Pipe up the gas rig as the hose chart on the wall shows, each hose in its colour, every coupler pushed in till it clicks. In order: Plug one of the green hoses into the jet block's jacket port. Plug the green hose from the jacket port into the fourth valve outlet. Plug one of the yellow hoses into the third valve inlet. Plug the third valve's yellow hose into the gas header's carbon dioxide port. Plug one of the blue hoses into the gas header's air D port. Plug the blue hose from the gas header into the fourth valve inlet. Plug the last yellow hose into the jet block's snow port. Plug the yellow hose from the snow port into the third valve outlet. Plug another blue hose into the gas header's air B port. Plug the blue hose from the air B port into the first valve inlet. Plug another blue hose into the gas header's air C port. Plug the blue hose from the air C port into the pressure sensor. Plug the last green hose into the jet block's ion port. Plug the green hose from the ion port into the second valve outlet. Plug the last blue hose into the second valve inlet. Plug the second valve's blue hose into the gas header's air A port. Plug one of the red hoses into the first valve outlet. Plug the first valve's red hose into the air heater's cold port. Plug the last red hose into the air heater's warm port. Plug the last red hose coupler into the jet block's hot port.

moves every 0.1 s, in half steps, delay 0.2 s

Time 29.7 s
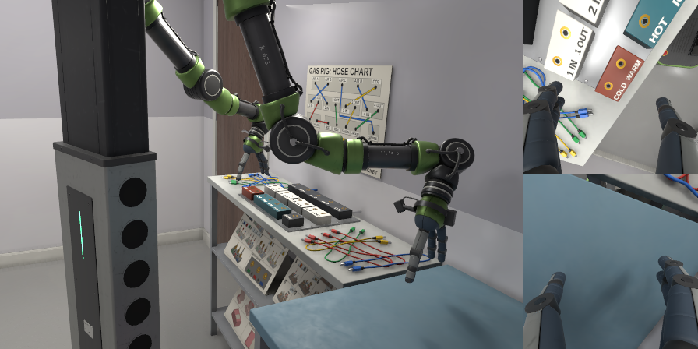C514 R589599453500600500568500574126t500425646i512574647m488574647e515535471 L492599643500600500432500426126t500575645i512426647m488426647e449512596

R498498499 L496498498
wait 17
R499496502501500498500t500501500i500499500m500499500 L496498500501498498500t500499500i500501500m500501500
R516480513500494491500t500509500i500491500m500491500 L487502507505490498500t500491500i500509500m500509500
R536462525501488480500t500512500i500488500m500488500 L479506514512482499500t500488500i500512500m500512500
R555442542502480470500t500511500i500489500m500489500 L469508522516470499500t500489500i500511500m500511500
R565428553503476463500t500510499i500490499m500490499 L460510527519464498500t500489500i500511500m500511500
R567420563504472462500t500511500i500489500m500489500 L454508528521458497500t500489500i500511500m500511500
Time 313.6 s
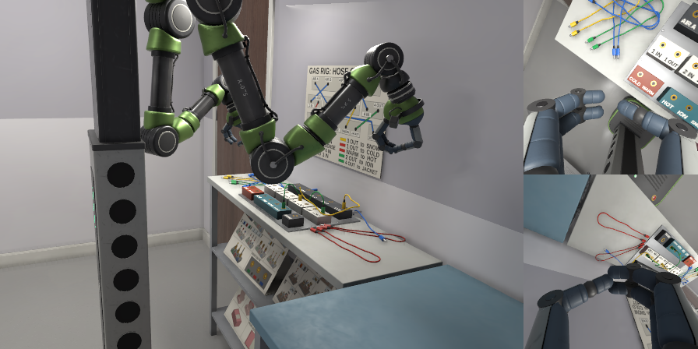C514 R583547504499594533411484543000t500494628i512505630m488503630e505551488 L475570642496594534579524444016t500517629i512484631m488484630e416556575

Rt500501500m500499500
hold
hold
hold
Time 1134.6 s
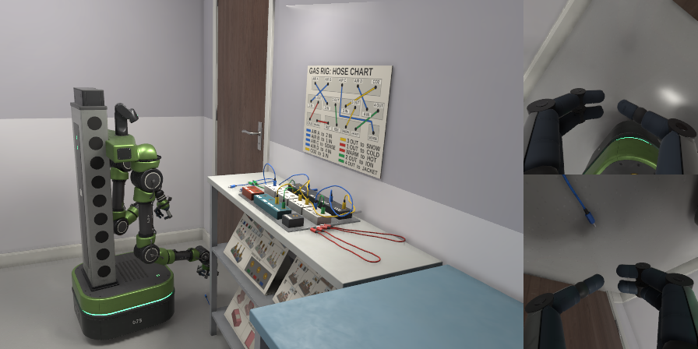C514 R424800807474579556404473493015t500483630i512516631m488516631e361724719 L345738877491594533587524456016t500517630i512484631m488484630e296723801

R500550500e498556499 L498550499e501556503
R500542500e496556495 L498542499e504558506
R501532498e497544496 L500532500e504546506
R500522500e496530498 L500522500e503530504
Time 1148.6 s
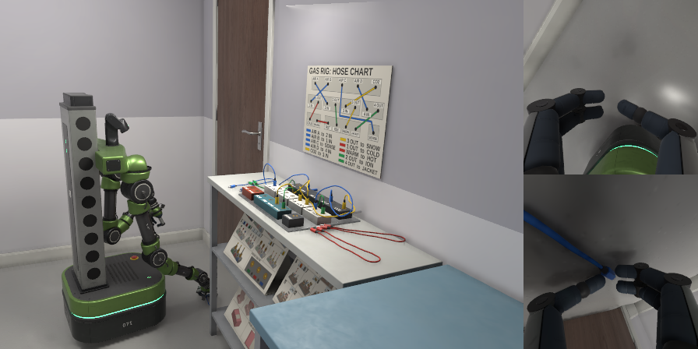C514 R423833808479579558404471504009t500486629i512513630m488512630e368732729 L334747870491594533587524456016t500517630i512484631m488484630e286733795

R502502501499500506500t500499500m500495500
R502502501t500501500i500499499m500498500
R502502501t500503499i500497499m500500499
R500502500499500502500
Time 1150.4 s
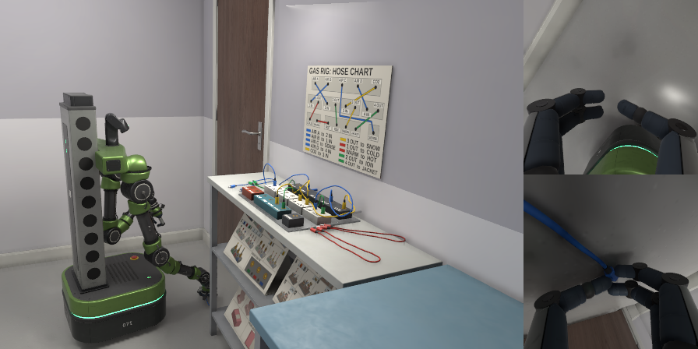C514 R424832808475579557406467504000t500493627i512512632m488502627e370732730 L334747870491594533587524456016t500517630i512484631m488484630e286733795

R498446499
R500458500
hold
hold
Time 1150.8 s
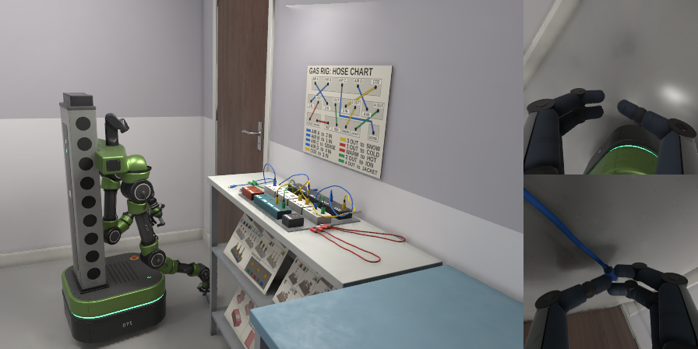C514 R424825808475579557406467505000t500493628i512512632m488502627e366733726 L334747870491594533587524456016t500517630i512484631m488484630e286733795

Rt500507497i500486492m500498499
R500498500
hold
hold
R503482495506500501500
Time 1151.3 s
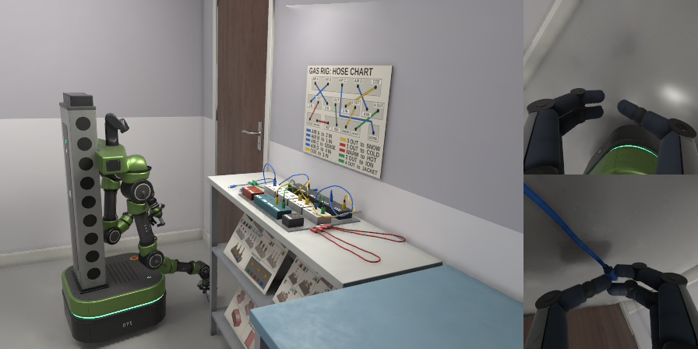C514 R424823808475579557406467504000t500493628i512512632m488502627e365733725 L334747870491594533587524456016t500517630i512484631m488484630e286733795

R505462489513502502500
R509440482521502504500
R513424480526502506500t500506497i500486490
R515416476530502507500
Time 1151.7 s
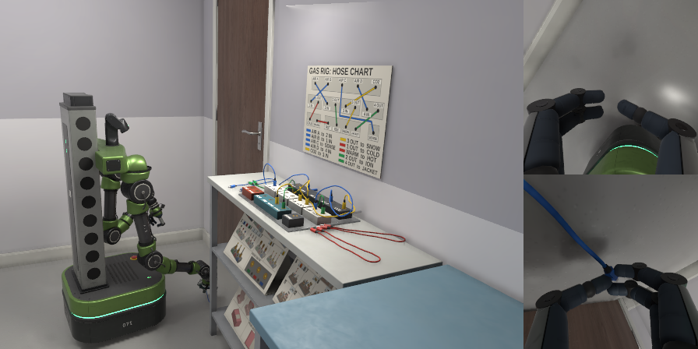C514 R424819807475576560406466504000t500493628i512512632m488502627e364733724 L334747870491594533587524456016t500517630i512484631m488484630e286733795

R515412474532502507500
R515412474534504508500
R515410474536504509500
R515410474538504508500
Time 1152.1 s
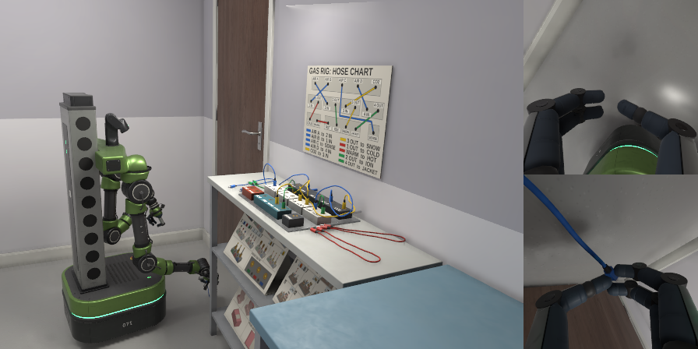C514 R426806803473564572407462499000t500493628i512512632m488502627e359734718 L334747870491594533587524456016t500517630i512484631m488484630e286733795

R515412474539504507500
R517412475541504507500
R516412477541504507500
R516412477543502508500
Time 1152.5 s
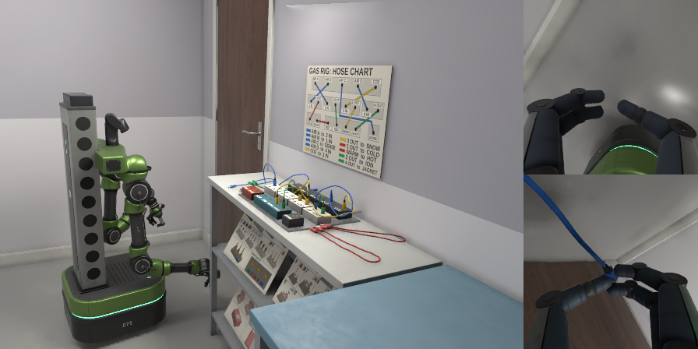C514 R429789799473544585409459492000t500493628i512512632m488502627e354734715 L334747870491594533587524456016t500517630i512484631m488484630e286733795

R515412479545502509500
R515412479545502509500t500505498i500485489
R515412479545504509500
R515412479545504509500
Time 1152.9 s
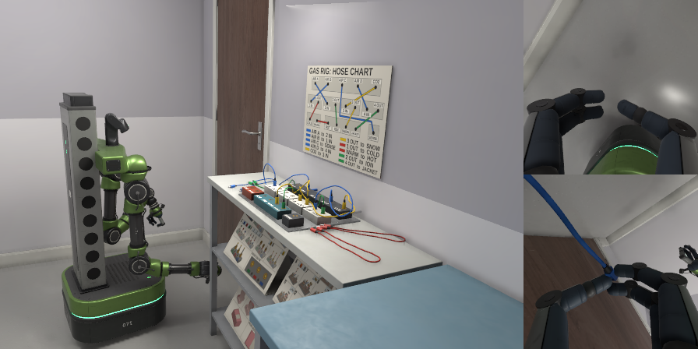C514 R432776796473524593411457485000t500493628i512512632m488502627e352734714 L334747870491594533587524456016t500517630i512484631m488484630e286733795

R514412480547502508500
R514412480547502508500
R514412482547502508500
R514412482546502508500
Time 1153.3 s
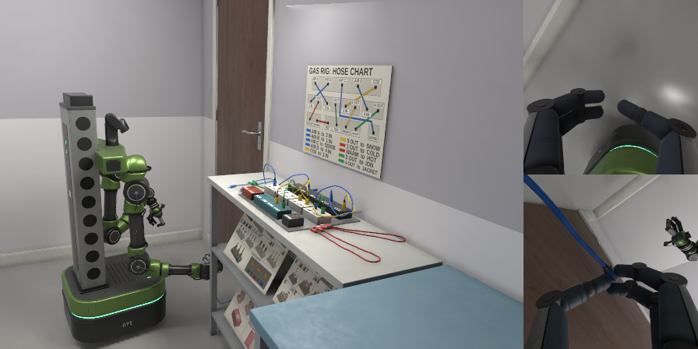C514 R434761793474498596413458476000t500492628i512512632m488502627e352734714 L334747870491594533587524456016t500517630i512484631m488484630e286733795

R513414484544502507500
R512426486539500507500
R508440488531500505500
R504464493521500504500
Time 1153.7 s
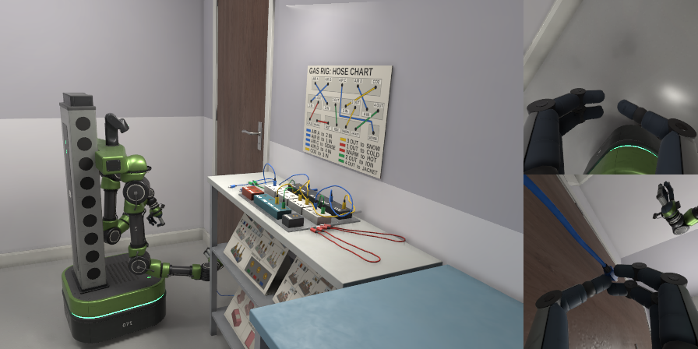C514 R437746790476473593414461466000t500492628i512512632m488502627e353734715 L334747870491594533587524456016t500517630i512484631m488484630e286733795

R502480496
hold
hold
hold
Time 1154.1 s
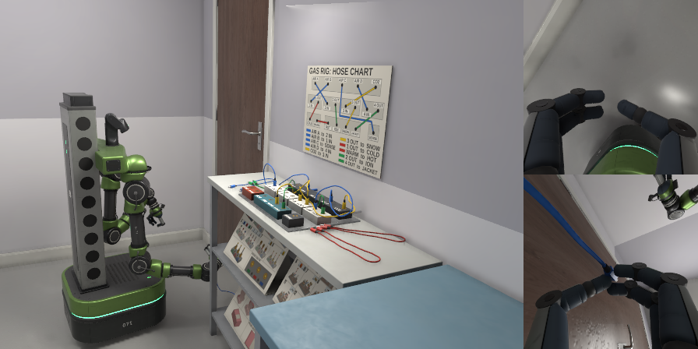C514 R438740789476462590415464462000t500492628i512512632m488502627e354734715 L334747870491594533587524456016t500517630i512484631m488484630e286733795

R491492509500502500500
R485482521502504501500
R474472534503506499500
R470464545504508500500
R466460550504510500500t500505498i500484488m500498499
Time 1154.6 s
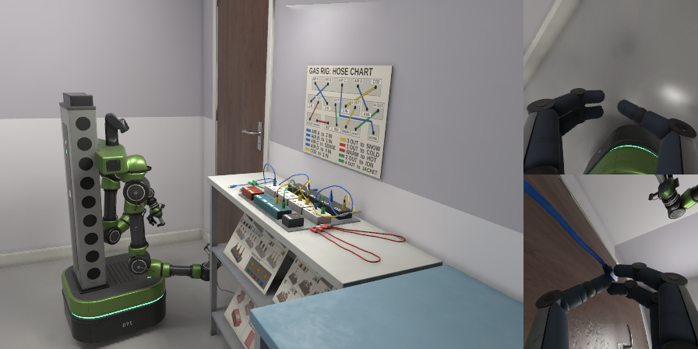C514 R437739790477462590415464463000t500492628i512512632m488502627e353734714 L334747870491594533587524456016t500517630i512484631m488484630e286733795

R465458552505510503500
R463458551505510503500
R463458551506510501500
R462458552504510500500
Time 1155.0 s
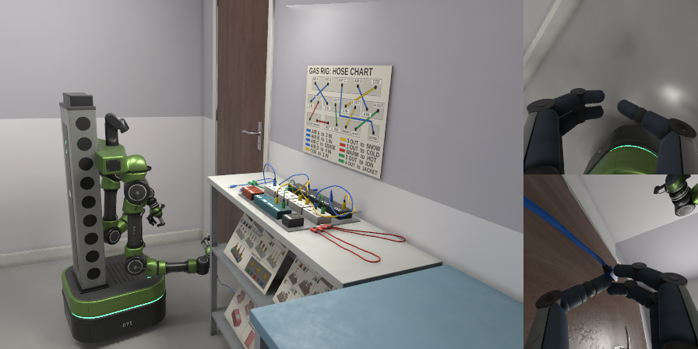C514 R432733798481460590413464466000t500492629i512512632m488502628e347734712 L334747870491594533587524456016t500517630i512484631m488484630e286733795

R465458552504510500500
R471464544504508500500
R476472533504506500500
R485482521
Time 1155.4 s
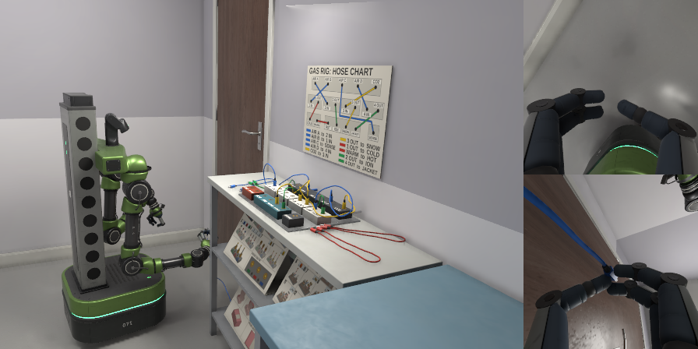C514 R426726807487457590411465470000t500492629i512512632m488502628e344734709 L334747870491594533587524456016t500517630i512484631m488484630e286733795

hold
hold
hold
hold
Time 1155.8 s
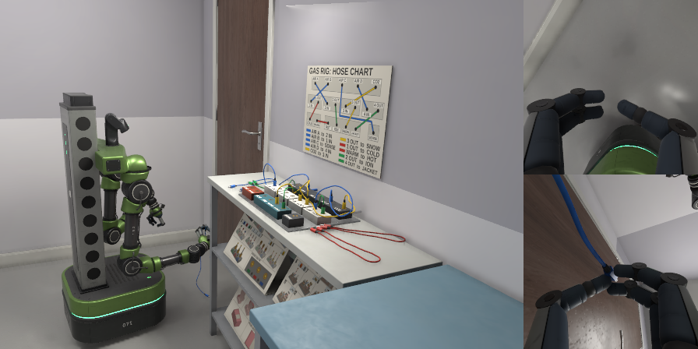C514 R423723811489456589411465472000t500492629i512512632m488502628e343733707 L334747870491594533587524456016t500517630i512484631m488484630e286733795

hold
R498496499 L498496499
R498490499e498492499 L498490499e500492500
R498482499t500504499i500484487e498482499 L498482499e500482500
